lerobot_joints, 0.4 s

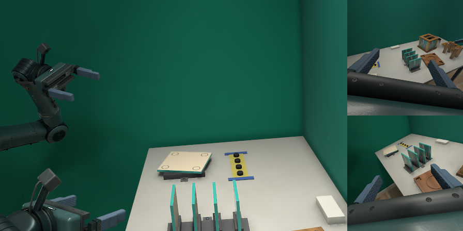R joints 23 45 31 114 -81 89 -20, 435 -337 232, 63 72 -29, 74 -67 -5, 110. L joints 72 39 -20 131 -116 84 20, 433 117 367, 78 -60 -20, -63 -74 -24, 110. Torso joints 249. Base. Camera 491 -1066 625, 15 94 -31, 98 -19 -11
{"right_j1.pos": 22.8, "right_j2.pos": 45.4, "right_j3.pos": 30.9, "right_j4.pos": 113.6, "right_j5.pos": -81.0, "right_j6.pos": 88.6, "right_j7.pos": -20.3, "right_grip.pos": 100, "left_j1.pos": 72.4, "left_j2.pos": 38.7, "left_j3.pos": -19.9, "left_j4.pos": 131.0, "left_j5.pos": -115.7, "left_j6.pos": 83.5, "left_j7.pos": 20.2, "left_grip.pos": 100, "t1.pos": 248.6, "forward.pos": 0.0, "left.pos": 0.0, "turn_left.pos": 0.0}

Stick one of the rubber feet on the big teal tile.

{"right_j1.pos": 22.8, "right_j2.pos": 45.4, "right_j3.pos": 31.0, "right_j4.pos": 113.7, "right_j5.pos": -80.9, "right_j6.pos": 88.6, "right_j7.pos": -20.3, "right_grip.pos": 100, "left_j1.pos": 72.4, "left_j2.pos": 38.8, "left_j3.pos": -19.8, "left_j4.pos": 131.1, "left_j5.pos": -115.6, "left_j6.pos": 83.6, "left_j7.pos": 20.3, "left_grip.pos": 100, "t1.pos": 248.6, "forward.pos": 70.1, "left.pos": -58.9, "turn_left.pos": -0.1}
